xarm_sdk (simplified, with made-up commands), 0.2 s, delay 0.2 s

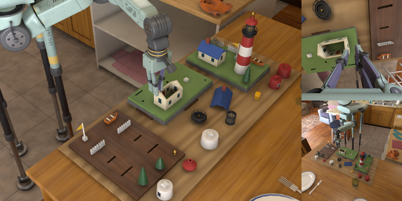R 628 390 141, 0 0 -100, 20 -98 0, 17. Base. Camera 1515 -68 996, -66 32 -68, 44 90 0
arm.set_servo_cartesian([627.7, 389.8, 140.6, -180.0, -0.2, 11.3])
arm.set_gripper_position(120)
base.move(0.0, 0.0, 0.0)

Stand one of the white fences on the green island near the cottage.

arm.set_servo_cartesian([638.3, 334.7, 127.4, -179.9, -0.2, -21.0])
arm.set_gripper_position(142)
